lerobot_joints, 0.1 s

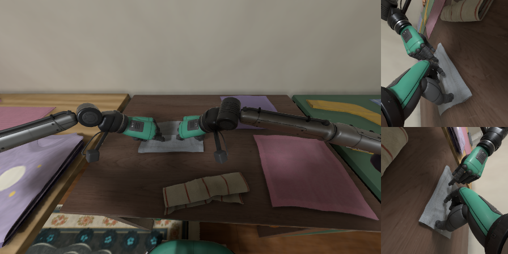R joints 90 39 -87 113 65 -49 -19, 510 8 804, 40 -1 -92, 2 100 0, 37, tips 15 11 125, 15 82 126, 6 44 74, -10 40 66, -21 39 60. L joints 78 73 -74 120 95 -43 -60, 501 155 805, 40 0 -92, 0 100 0, 36, tips 15 -12 124, 15 -82 125, 6 -44 74, -10 -40 66, -21 -39 60. Torso joints 153. Base. Head 3 32. Camera 204 -19 1195, 69 6 -72, 5 -100 -3
{"right_j1.pos": 90.2, "right_j2.pos": 38.8, "right_j3.pos": -86.8, "right_j4.pos": 113.0, "right_j5.pos": 65.5, "right_j6.pos": -48.7, "right_j7.pos": -18.6, "right_grip.pos": 38, "right_thumb_x.pos": 14.7, "right_thumb_y.pos": 11.2, "right_thumb_z.pos": 124.6, "right_index_x.pos": 15.0, "right_index_y.pos": 82.3, "right_index_z.pos": 125.5, "right_middle_x.pos": 6.2, "right_middle_y.pos": 43.8, "right_middle_z.pos": 74.2, "right_ring_x.pos": -9.9, "right_ring_y.pos": 40.3, "right_ring_z.pos": 66.2, "right_little_x.pos": -20.9, "right_little_y.pos": 39.0, "right_little_z.pos": 59.8, "left_j1.pos": 77.5, "left_j2.pos": 73.3, "left_j3.pos": -74.3, "left_j4.pos": 119.7, "left_j5.pos": 95.3, "left_j6.pos": -43.4, "left_j7.pos": -59.9, "left_grip.pos": 38, "left_thumb_x.pos": 15.0, "left_thumb_y.pos": -11.5, "left_thumb_z.pos": 124.2, "left_index_x.pos": 15.0, "left_index_y.pos": -82.2, "left_index_z.pos": 125.3, "left_middle_x.pos": 6.2, "left_middle_y.pos": -43.8, "left_middle_z.pos": 74.1, "left_ring_x.pos": -9.7, "left_ring_y.pos": -40.0, "left_ring_z.pos": 66.2, "left_little_x.pos": -21.5, "left_little_y.pos": -39.0, "left_little_z.pos": 60.1, "t1.pos": 153.1, "forward.pos": 0.0, "left.pos": 0.0, "turn_left.pos": 0.0, "pan.pos": 3.0, "tilt.pos": 31.9}

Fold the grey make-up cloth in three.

{"right_j1.pos": 91.4, "right_j2.pos": 38.0, "right_j3.pos": -87.4, "right_j4.pos": 110.6, "right_j5.pos": 69.5, "right_j6.pos": -48.6, "right_j7.pos": -20.5, "right_grip.pos": 39, "right_thumb_x.pos": 14.8, "right_thumb_y.pos": 11.4, "right_thumb_z.pos": 124.7, "right_index_x.pos": 15.0, "right_index_y.pos": 82.5, "right_index_z.pos": 125.5, "right_middle_x.pos": 5.5, "right_middle_y.pos": 43.8, "right_middle_z.pos": 74.4, "right_ring_x.pos": -9.9, "right_ring_y.pos": 40.2, "right_ring_z.pos": 66.7, "right_little_x.pos": -20.6, "right_little_y.pos": 39.0, "right_little_z.pos": 59.9, "left_j1.pos": 78.0, "left_j2.pos": 71.7, "left_j3.pos": -74.0, "left_j4.pos": 117.4, "left_j5.pos": 97.0, "left_j6.pos": -45.6, "left_j7.pos": -60.1, "left_grip.pos": 38, "left_thumb_x.pos": 15.0, "left_thumb_y.pos": -11.4, "left_thumb_z.pos": 124.1, "left_index_x.pos": 15.0, "left_index_y.pos": -81.9, "left_index_z.pos": 125.3, "left_middle_x.pos": 6.7, "left_middle_y.pos": -43.8, "left_middle_z.pos": 74.2, "left_ring_x.pos": -9.7, "left_ring_y.pos": -39.8, "left_ring_z.pos": 66.6, "left_little_x.pos": -21.3, "left_little_y.pos": -39.8, "left_little_z.pos": 59.5, "t1.pos": 153.5, "forward.pos": -0.1, "left.pos": -0.1, "turn_left.pos": 0.0, "pan.pos": 3.0, "tilt.pos": 31.9}
